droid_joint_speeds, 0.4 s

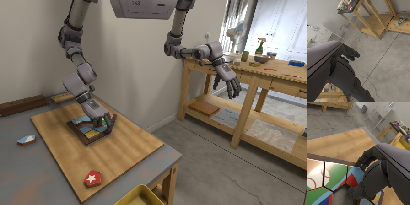R joints -43 21 118 42 -44 -43, 203 -282 43, 0 0 -100, 77 64 0, 52, tips 15 12 124, 23 79 125, 5 79 125, -12 43 56, -28 40 51. L joints -30 4 130 -9 -64 2, 306 321 161, -2 19 -98, -100 -2 1, 96, tips 15 12 123, 26 -105 124, 5 -106 125, -16 -106 122, -40 -102 103. Torso joints 710. Base. Camera 846 -338 485, -80 39 -46, 42 91 3

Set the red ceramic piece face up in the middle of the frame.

[-0.03, 0.03, 0.05, -0.02, -0.01, 0.05, 0.41, 0.000, -0.004, 0.000, 0.000, 0.008, 0.000, 0.000, 0.005, 0.000, 0.000, 0.000, 0.000, 0.000, 0.000, 0.000, 0.00, 0.00, 0.00, 0.00, 0.00, 0.00, 0.00, 0.000, 0.000, 0.000, 0.000, 0.000, 0.000, 0.000, 0.000, 0.000, 0.000, 0.000, 0.000, 0.000, 0.000, 0.000, 0.000, 0.000, 0.000, 0.000]
